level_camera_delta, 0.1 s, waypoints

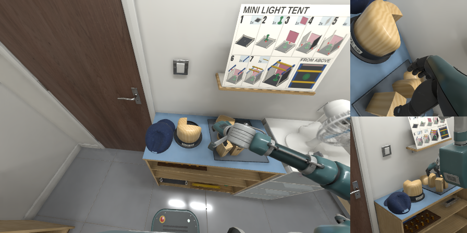R 235 536 330, 29 95 10, -32 0 95, 81, tips 15 -1 124, 21 95 126, 4 95 126, -12 95 122, -27 94 107. Base. Camera 708, 0 75 66, 100 0 0

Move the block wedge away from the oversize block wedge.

R544519484503490484501t500500500i500500500m500500500r500500500l500502499 B500500500
